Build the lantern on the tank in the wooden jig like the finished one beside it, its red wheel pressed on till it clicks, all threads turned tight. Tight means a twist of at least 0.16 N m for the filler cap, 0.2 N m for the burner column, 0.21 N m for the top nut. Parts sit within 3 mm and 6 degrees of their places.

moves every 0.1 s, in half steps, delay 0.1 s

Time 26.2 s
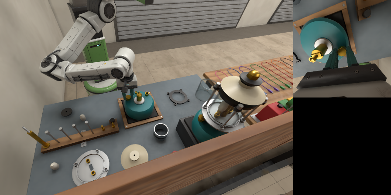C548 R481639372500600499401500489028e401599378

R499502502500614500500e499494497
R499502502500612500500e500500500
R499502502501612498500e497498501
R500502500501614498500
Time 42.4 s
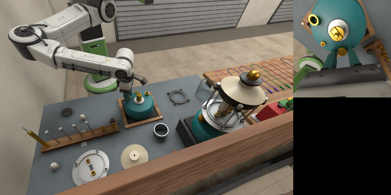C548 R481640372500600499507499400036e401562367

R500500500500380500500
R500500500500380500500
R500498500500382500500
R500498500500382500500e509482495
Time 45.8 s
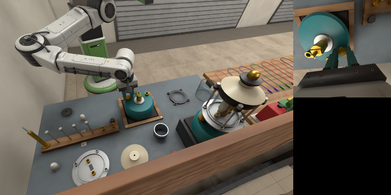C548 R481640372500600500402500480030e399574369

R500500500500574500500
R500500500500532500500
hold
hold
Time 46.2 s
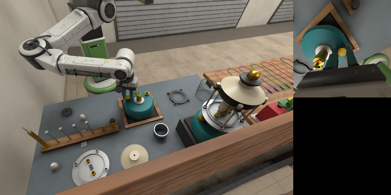C548 R481640372499600499401500512028e399577370

R500500500500530500500
R500500500500554500500
R500500500501546498500
hold
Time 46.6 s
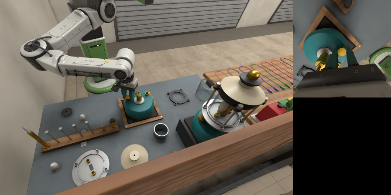C548 R481640372500600500407500536029e399579371

hold
hold
R500500500500532500500e502518505
R500500500500556500500
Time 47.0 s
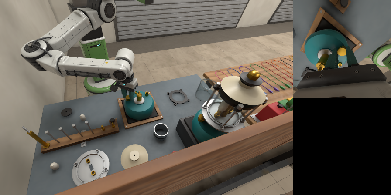C548 R481640372500600500408500539029e399579371

R500500500500544500500
hold
hold
hold
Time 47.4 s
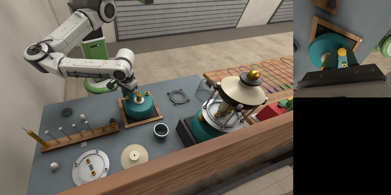C548 R481640372500600500420500560029e399582372

R500500500500504500510
R500500500500504500508
hold
hold
hold
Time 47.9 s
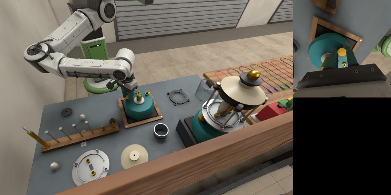C548 R481640372500600500420500560035e399582372

hold
hold
hold
R500486500
R500468500
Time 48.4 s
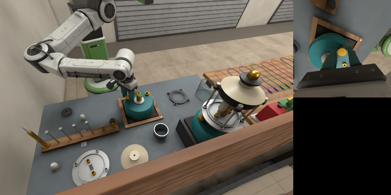C548 R481640372500600500421500561037e399582372

R504438495498498499500
R513418486497494501510
R528420469497488501500
R544438448497482501500
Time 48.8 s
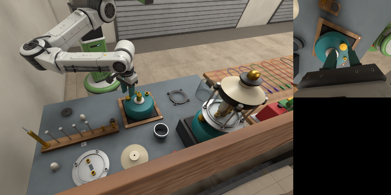C548 R483629370500600499420501560037e400576369

R562472428496476500500
R574504413494472499500
R579526407494470499500
R579536407494468499500
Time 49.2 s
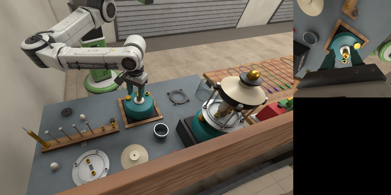C548 R497622354500600496410502543047e416569360

R581540407493468501500
R579540407491468500500
R579540407491470500500e588514486
R577540406493470501500
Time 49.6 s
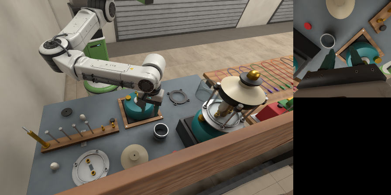C548 R513630334501600492402503522047e434570356

R579540407492468503500
R579540407490468502500
R574542411490470502500
R567546418493474501500
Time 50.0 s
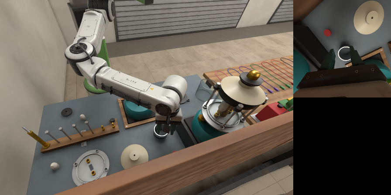C548 R530638315501599488400501499047e457572356

R548552440495480502500
R528558463495488502500
R513548482
R503534493
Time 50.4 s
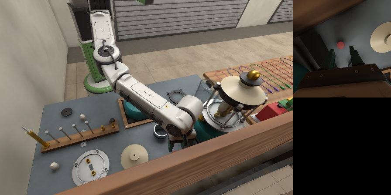C548 R539648305502599485401500487047e472576360

hold
hold
R500500500
hold
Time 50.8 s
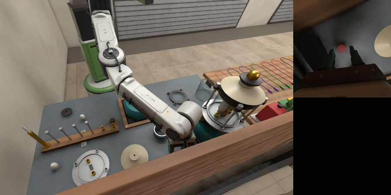C548 R539651304502599484401500487047e472577360

hold
R500510500500500500494
R500520500
R502532501
R503536499
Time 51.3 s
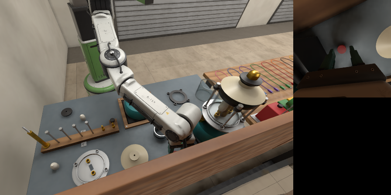C548 R539654304502599484401500487046e473578361

R503532499
R502520501
hold
hold
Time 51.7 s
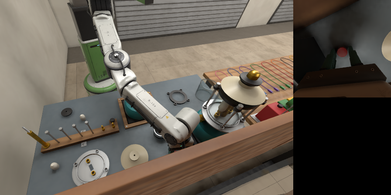C548 R540660304502599484401500487041e476581362

R498500499500500500460
hold
hold
hold
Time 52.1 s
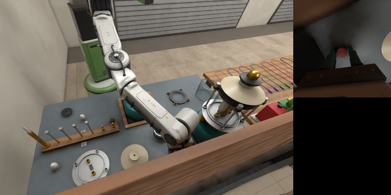C548 R540660304502599485401500487038e476581362

hold
hold
hold
hold
R500484500
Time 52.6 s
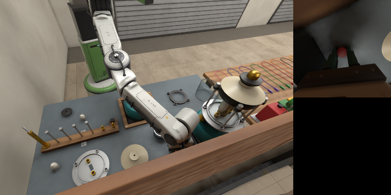C548 R540660304502599485401500487031e476581362

R498466504
R489442519
R477430540
R462432564
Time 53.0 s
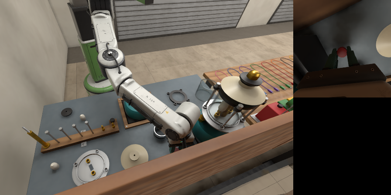C548 R538650308502599484401500487031e467576358

R448444584
R439450597
R436450605e401488496
R437448607e410482500
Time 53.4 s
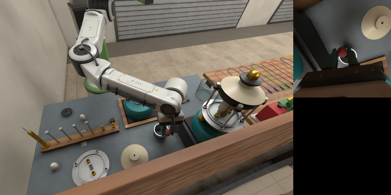C548 R526639327502599484401500487031e445572356

R438448606e417478503
R436446605e427476506
R436446605
R437446607
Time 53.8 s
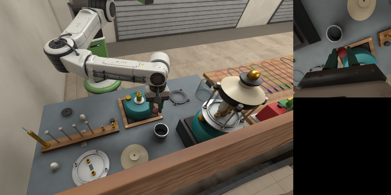C548 R513628348502599484401500487031e429567357

R437448607
R435450607
R436456605
R443482595
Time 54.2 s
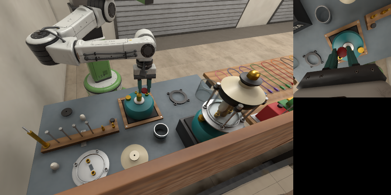C548 R501619367502599484401500487031e420563358

R451514581
R467544557
R481562535
R492556516
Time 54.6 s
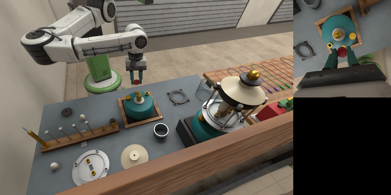C548 R492625383502599484401500487031e414566361

R497538507e497530505
R499518502e498518504
R500506500
hold
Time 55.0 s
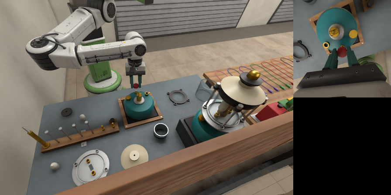C548 R491630384502599485401500487031e414570361

hold
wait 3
R500510500
R501520498
R501526498
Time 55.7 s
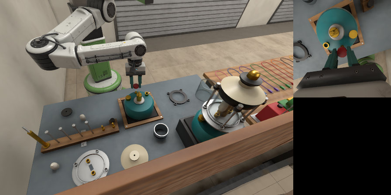C548 R491632383502599484401500487031e414572362

R500528500
R500526500
R500520500
R500516500
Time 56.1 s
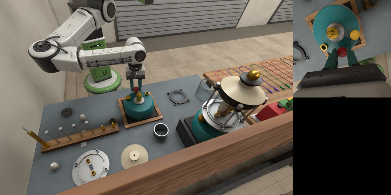C548 R492637383502599485401500487031e414574362

R500516500
R500516500
hold
hold
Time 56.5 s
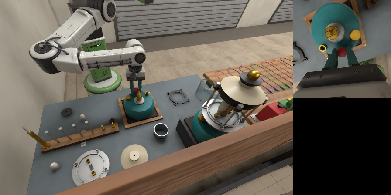C548 R491639383502599484401499487031e414575363

hold
R500512500
R500518500
R500524500
R500530500
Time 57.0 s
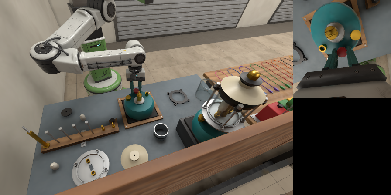C548 R491639383502599484401500487031e414576363

R500530500
R500524500502500501500
hold
hold
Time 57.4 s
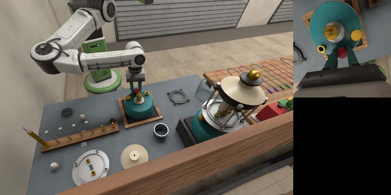C548 R491641383502599484401500486031e413576363

R500512500
R500506500
R500500500
R500496500
hold
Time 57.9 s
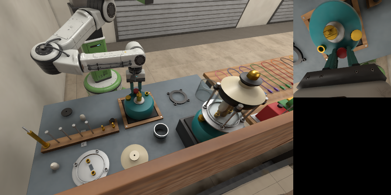C548 R491641383502599484401500486030e413576363

hold
hold
R500496500500500500511
hold
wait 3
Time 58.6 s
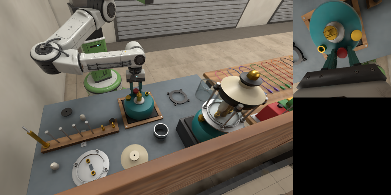C548 R491641383502599484401500486040e413576363

hold
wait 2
R500486500
R500468500
R494446493
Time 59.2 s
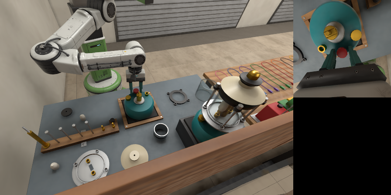C548 R491639383502599484401500486041e413574362

R485434480500500500497
R466442455
R448462432
R434484414
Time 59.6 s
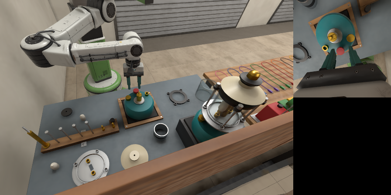C548 R487627377502599484401500486041e403565366

R428498405
R425510401
R427520406e438508548
R438544420
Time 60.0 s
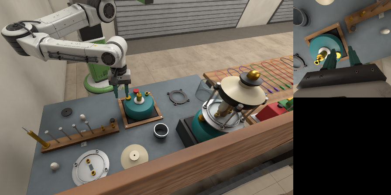C548 R472627357502599485401500486038e387564376

R453566436
R468574459
R485568480
R494550493
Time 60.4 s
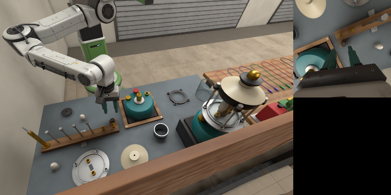C548 R463640345502599485401500486038e384571380

R499530497
R500514500
hold
hold
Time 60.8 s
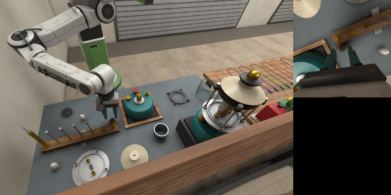C548 R462646344502599484401500486038e384574380

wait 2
R500508500500500500495
R500518500
R502530501
R500536500
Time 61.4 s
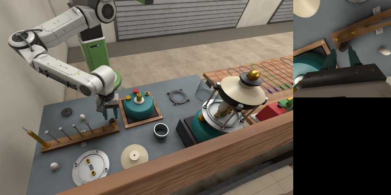C548 R462648344502599485401500486038e385575381

R500530500
R500518500
R500508500
hold
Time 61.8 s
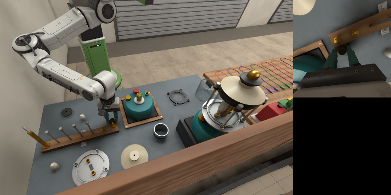C548 R463654344502599485401500486033e386578381

hold
R500500500500500500495
hold
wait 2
R499498502500500500495
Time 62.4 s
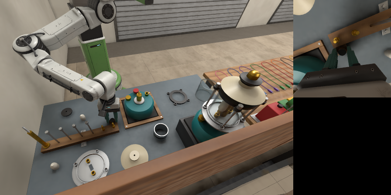C548 R463655344502599484401500486028e386578381

hold
R500500500500500500495
hold
R500500500500500500495
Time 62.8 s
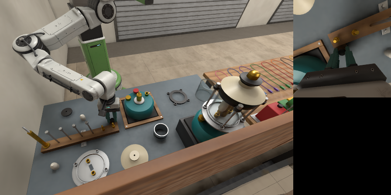C548 R462655345502599484401500486023e385578381

hold
hold
R500484500
R502466501
R505436504
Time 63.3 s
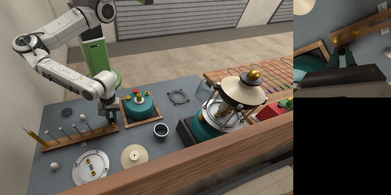C548 R463653344502599484401500486022e385578381

R513412510
R532398526
R552400544
R571416560
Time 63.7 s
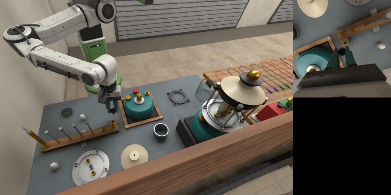C548 R469632350502599484401500486022e387566376

R583432567e564474448
R591440571e582482443
R592444572e593480442
R592448573
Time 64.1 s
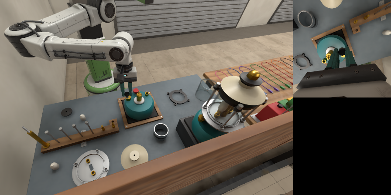C548 R485620362502599484401500486022e399562368

R588458572
R579486563
R564518552
R543548535
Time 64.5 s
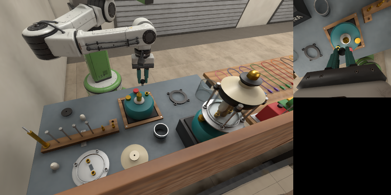C548 R503615377501599484401499486022e426558357

R524562520
R510552507
R504532502
R500514500
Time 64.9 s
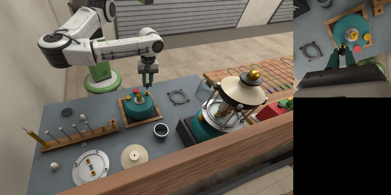C548 R507625380502599485401500486022e430565356

hold
hold
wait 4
R500512500
R497524501
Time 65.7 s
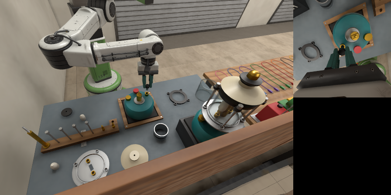C548 R507626380502599484401500486022e430565356

R497530501
R499528502
R500528500
R500526500
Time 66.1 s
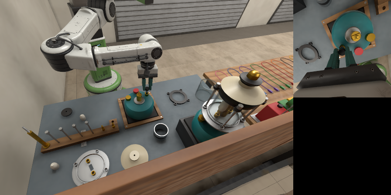C548 R506632380502599485401500486022e430568357

R500522500
R500520500
hold
hold
